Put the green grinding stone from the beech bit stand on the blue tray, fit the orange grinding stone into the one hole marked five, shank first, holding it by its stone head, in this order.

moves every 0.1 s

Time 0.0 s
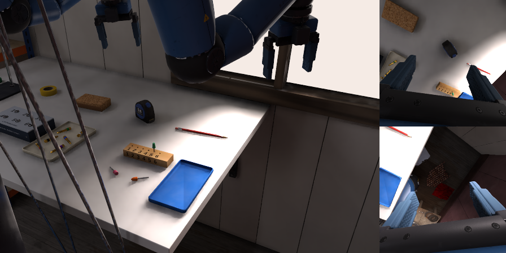C530 R558575449506599511596492527094e502544390 L447579514510599510599490496094e401538441

hold
R500502500 L500502500
R500507500e500507500 L500507500e500507500
R500514500e500515500 L500514499e500516500
R500520500e500520500 L500520500e500521500
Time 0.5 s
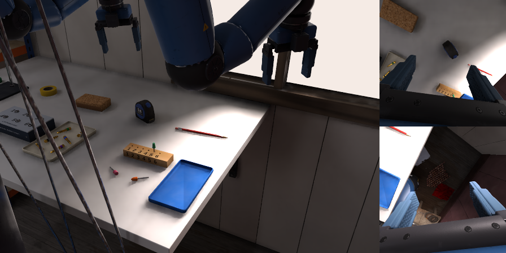C530 R558580449506599511596492527094e502547390 L447583514510599510599490496094e401541441

R500524500e499521499 L500525500e500521499
R500524500e499521499 L500524500e499521499
R500521500e500520500 L500521500e500520500
R500519500e500520500 L500519500e500520500
R500519499e500520500 L500519500e500520500
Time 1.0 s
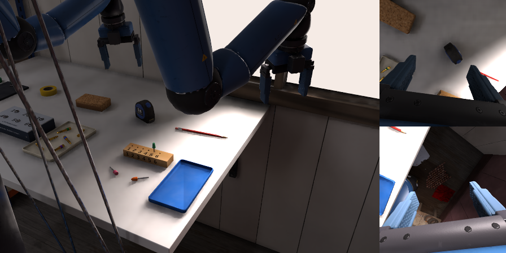C530 R559592449506599511596492527094e502558390 L447596514510599510599490496094e401552441

R500520499e500520500 L500520500e500520500
R499520500e500520500 L500520500e500520500
R499519500e500520500 L500519499e500520500
R500519500e500520500 L500519499e500520500
R500519500e500520500 L500519500e500520500
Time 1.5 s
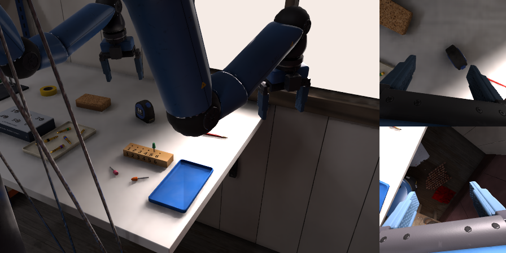C530 R558603449506599511596492527094e501570390 L447607514510599510599490496094e401563441

R500517500e501520501 L500517500e500520501
R500511500e502518501 L499511500e500518501
R500504500 L500504500
hold
hold
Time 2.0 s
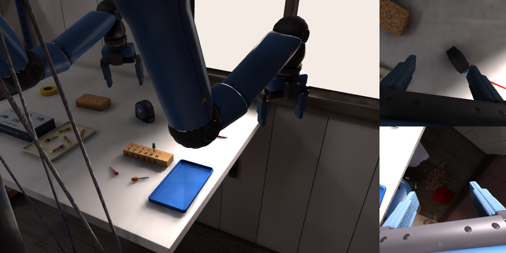C530 R558607449506599511596492527094e502576390 L447611514510599510599490496094e401570441

hold
hold
L509495493506504500460
L518490485512508499460
L520490479515510499460
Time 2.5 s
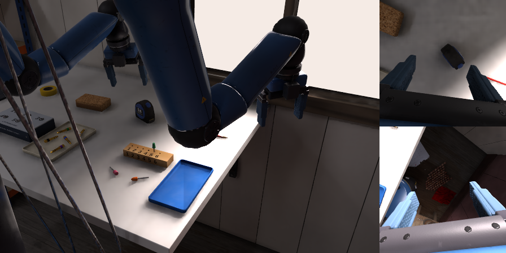C530 R558607449506599510596492527094e502576390 L452608510512597520599490487094e401572436

L518492476514510499500
L517495473513510498500
L516497471513511497460
L514500469513512497464
R500500500 L513502466512512496500
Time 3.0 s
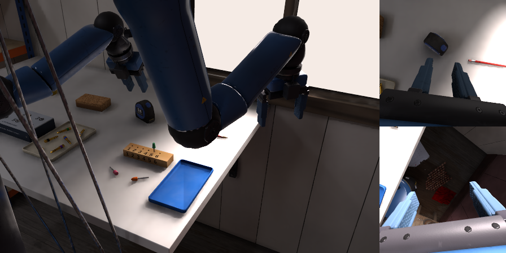C530 R558607449506599511596492527094e502576390 L461607494522589541593493464030e394578419

L512504463512512496500
L511506461512512496500
L509508460511512495500
L508510459510513495500
L508512458509513495500
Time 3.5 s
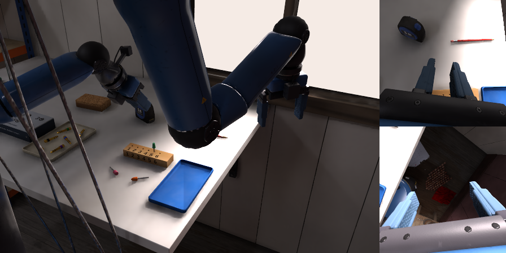C530 R558607449506599511596492527094e502576390 L466611472540576551582496442029e377580403

L508514459509514494500
L506516460509514494500
L505518461509514494500
L505521465508514494500
L504522471507513494500
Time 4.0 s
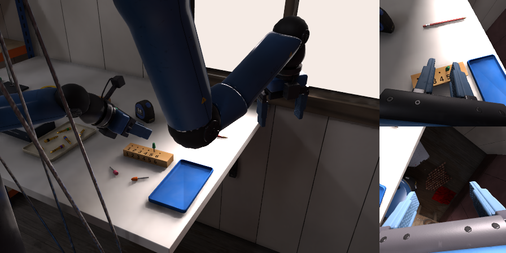C530 R558607449506599511596492527094e502576390 L470620451561562550564499423029e359578398

L502514483504509496500
hold
L500501500
hold
L501501500500500500494
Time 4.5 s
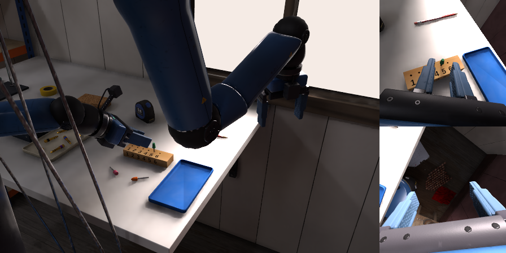C530 R559607449506599511596492527094e502576390 L470623448565559548559500420029e356577397

L505507504
L510515507
L511517508
L509514507
L507510505
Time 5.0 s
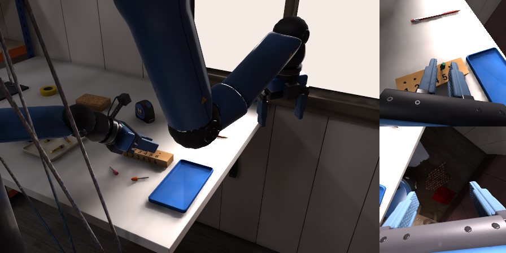C530 R559607449506599511596492527094e502576390 L475630452565559548559500420023e362578398

L505507503
hold
hold
L500500500500500501476
hold
hold
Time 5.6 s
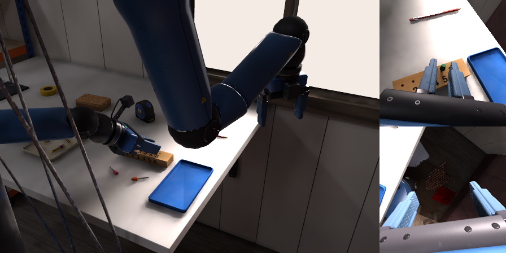C530 R558607449506599511596492527094e502576390 L476631452564560548559500420023e364579399

hold
hold
hold
L500499500
L500494500
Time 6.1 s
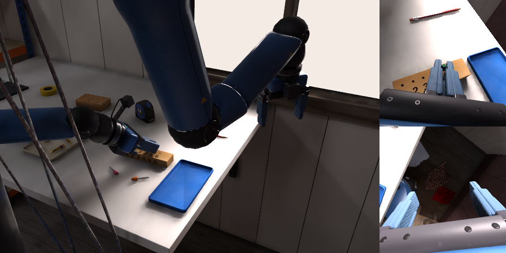C530 R558607449506599511596492527094e502576390 L476631452564560548559500420008e364579399

L500488500
L500484500
L500482500
L500488500
L500496500
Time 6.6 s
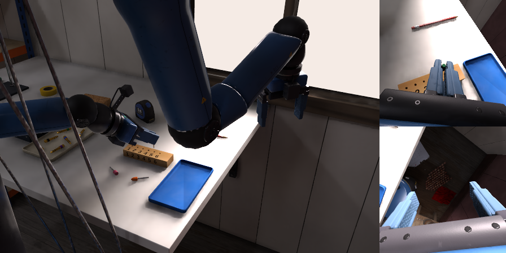C530 R558607449506599511596492527094e502576390 L476624452564560548559500420008e363579399

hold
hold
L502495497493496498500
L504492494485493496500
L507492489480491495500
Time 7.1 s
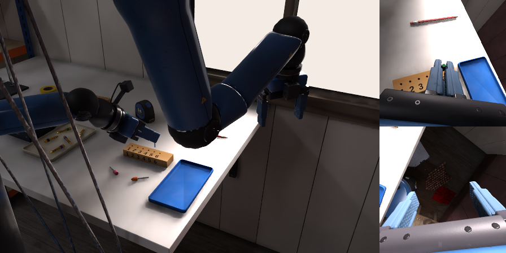C530 R558607449506599511596492527094e502576390 L477622451564564543565486425008e364579399

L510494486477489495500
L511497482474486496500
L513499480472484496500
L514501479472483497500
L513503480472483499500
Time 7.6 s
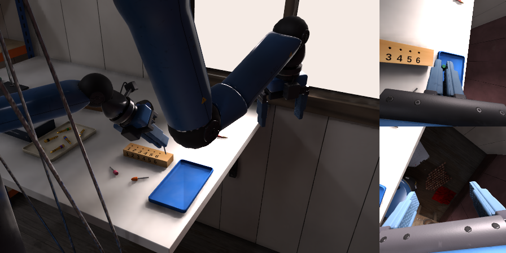C530 R558607449506599511596492527094e502576390 L484621440559577525579451463008e372580402

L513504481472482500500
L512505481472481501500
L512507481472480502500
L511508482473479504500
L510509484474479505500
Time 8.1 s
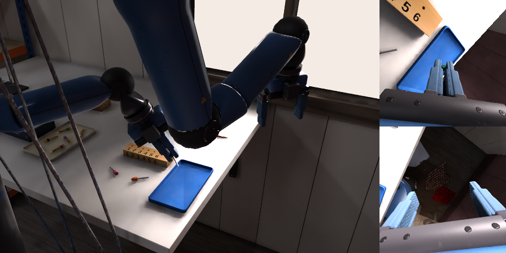C530 R558607449506599511596492527094e502576390 L491625430550586503584450523008e383580405

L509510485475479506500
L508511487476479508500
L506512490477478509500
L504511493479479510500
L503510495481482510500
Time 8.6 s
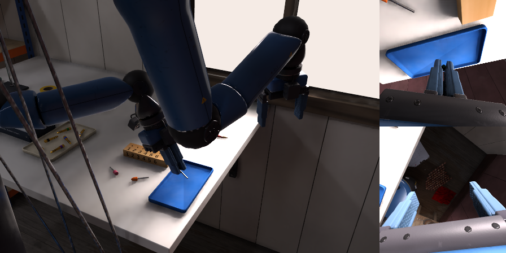C530 R558607449506599511596492527094e502576390 L494631424539590482570483570008e394579409

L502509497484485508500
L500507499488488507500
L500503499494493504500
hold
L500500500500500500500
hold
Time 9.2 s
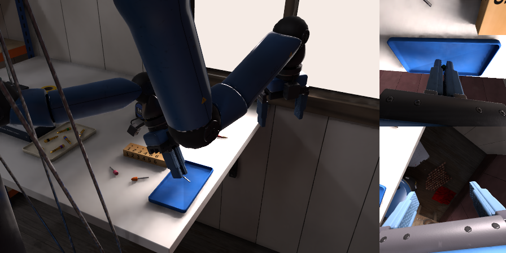C530 R558607449506599511596492527094e502576390 L495634424535590475559500581008e399578411

L500501500
L499505500
L499509500
L499509500
L500506500500500500516
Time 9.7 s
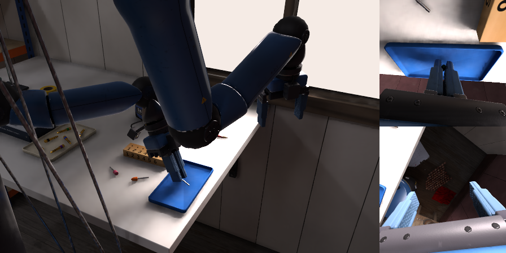C530 R558607449506599511596492527094e502576390 L494637424535590474559500581008e399578411

L500503500
hold
hold
L500500499
hold
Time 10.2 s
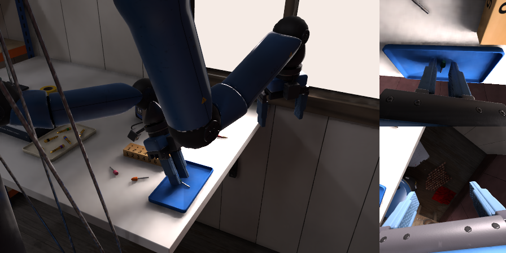C530 R558607449506599511596492527094e502576390 L494638424535590474559500581024e399578411

hold
hold
L500488500500499500506
L500477500499497500500
L499480500497491501500
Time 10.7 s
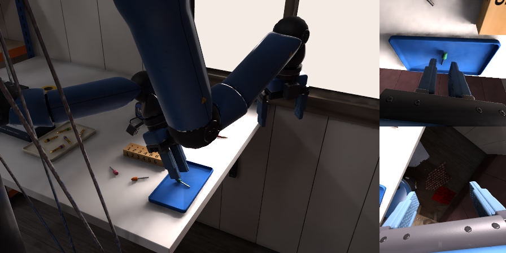C530 R559607449506599511596492527094e502576390 L494632424536590475556501583030e398578411

L499487500496485502500
L499491501495482502500
L498492501494481502500
L496491500493478502500
L495490500491475502500
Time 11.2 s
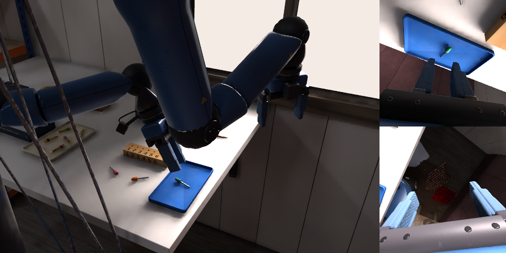C530 R559607449506599511596492527094e502576390 L493626424541589479521513597030e394579410

L493490501490473501500
L492490501489470501500
L490491501487469501500
L489492501486469501500
L489494502486470500500
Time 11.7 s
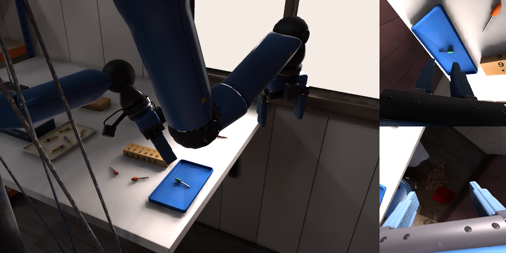C530 R558607449506599511596492527094e502576390 L488622425550585484466536587030e385580406

L488495502486470500500
L487496502485470500500
L487497502485470499500
L487499501484470498500
L487500501483471498500
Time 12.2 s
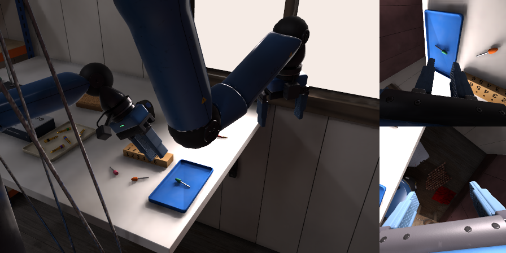C530 R558607449506599511596492527094e502576390 L481620426559581491429556542030e373580402

L487500502483471498500
L488501502483471497500
L488502501482472496500
L488504501481473496500
L489505501481473496500
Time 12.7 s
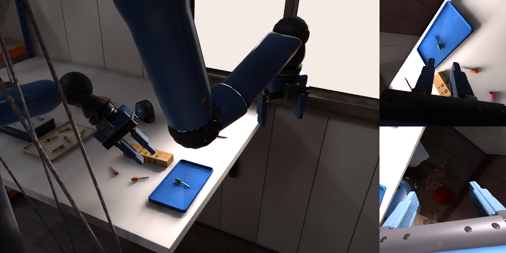C530 R558607449506599511596492527094e502576390 L474621427566575498427565479030e362578397

L490505501480473496500
L490505501480473495500
L491507502480474495500
L493508501479475494500
L494507501478475493500
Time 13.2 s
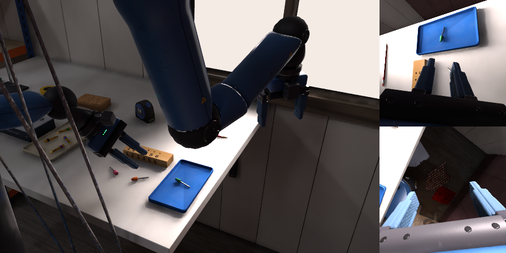C530 R558607449506599511596492527094e502576390 L469625427573568504457551425030e354576393

L495508500478475493500
L496508500479476494500
L497507500480479494500
L498506501481481493500
L499505500484484494500
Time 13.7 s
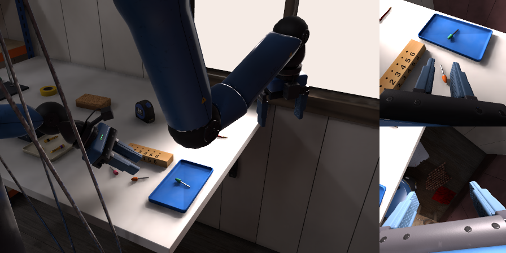C530 R558607449506599511596492527094e502576390 L468629428578561511498519402030e350574392

L499504500486486495500
L499504500487487495500
L499504500488489496500
L500502500493494497500
L501500500498498499500
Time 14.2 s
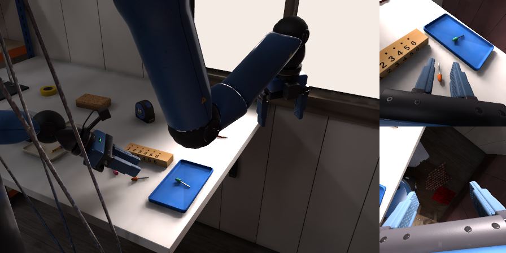C530 R558607449506599511596492527094e502576390 L467631428580558513517500401030e348574393

hold
hold
L500507500500500500494
L500513500
L499513501
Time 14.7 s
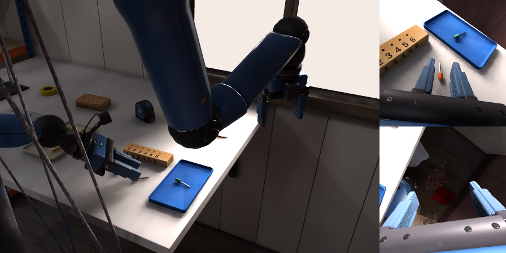C530 R558607449506599511596492527094e502576390 L468634428580558514517500401030e349574393

L499510500
L500508500
L500506500
L500503500
hold
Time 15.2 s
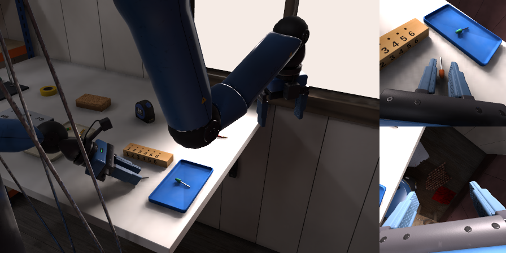C530 R558607449506599511596492527094e502576390 L467638428580558514517500401024e350575393

hold
L500500500500500500476
hold
hold
hold
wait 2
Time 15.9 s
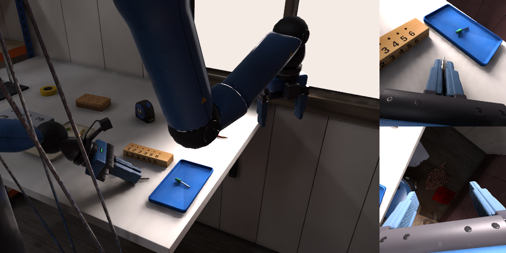C530 R558607449506599511596492527094e502576390 L467638428580558514517500401009e350575393

L500498500
L500490500
L500481500
L500478500
L500479500
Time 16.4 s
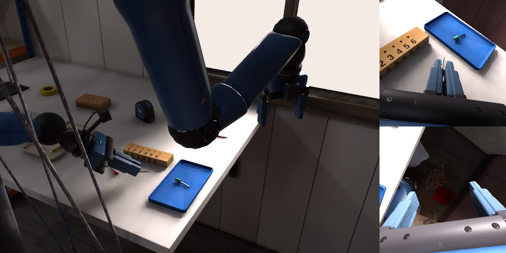C530 R558607449506599511596492527094e502576390 L467631428580558514517500401008e348574393

L500486500
hold
hold
hold
L500496500505506501500
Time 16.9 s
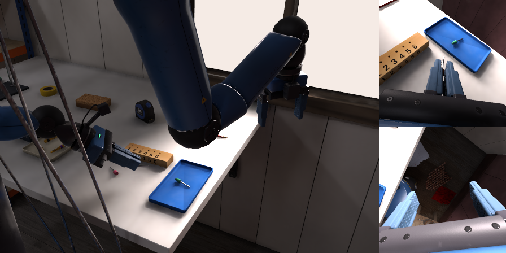C530 R558607449506599511596492527094e502576390 L467628428580558513516501401008e348574392

L501493501511512503500
L501492502513514504500
L501491503512515504500
L502490505514518505500
L502491506518520506500
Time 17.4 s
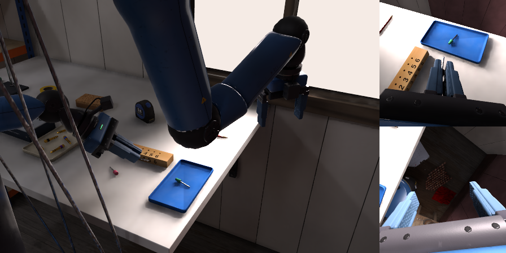C530 R558607449506599511596492527094e502576390 L468623430578562505485526405008e351575390

L502491508520522506500
L503492511521524507500
L503493512521526508500
L503494513522526508500
L504496514523526507500
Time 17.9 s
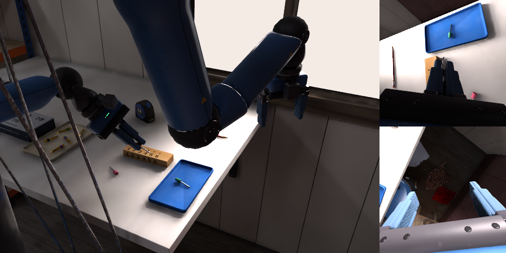C530 R558607449506599511596492527094e502576390 L470619436569572497441554440008e361578392

L504498514522526507500
L503499513522526508500
L503499513523526508500
L503500513523526507500
L503501513522526507500
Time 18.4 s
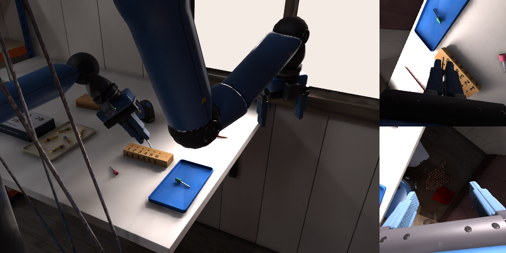C530 R558607449506599511596492527094e502576390 L471619443557582499418557502008e371580399

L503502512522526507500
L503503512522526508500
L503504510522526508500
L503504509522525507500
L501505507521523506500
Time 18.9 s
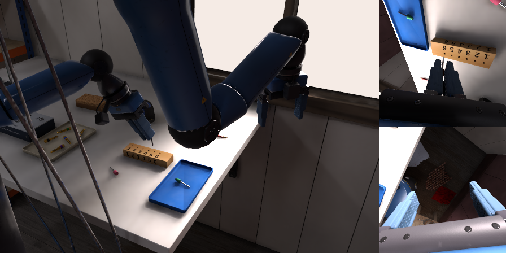C530 R559607449506599511596492527094e502576390 L473621449547588508425535556008e377580403

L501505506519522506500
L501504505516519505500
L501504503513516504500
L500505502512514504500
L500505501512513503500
